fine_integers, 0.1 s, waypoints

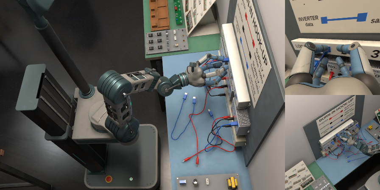R 622 121 318, 94 33 -3, 21 -64 -74, 41, tips 0 -31 158, 30 0 158, 0 29 157, -33 0 158. Base. Camera 470 -579 1377, -15 48 -87, 99 3 -16
62173,12142,31759,-17680,4469,-14767,4102,0,-3055,15768,3015,0,15762,0,2946,15742,-3323,0,15801,0,0,0

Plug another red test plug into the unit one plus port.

60174,12084,31759,-17710,4393,-14783,2262,0,-2468,15514,2164,0,15493,0,2151,15473,-2168,0,15488,-25,-1,14
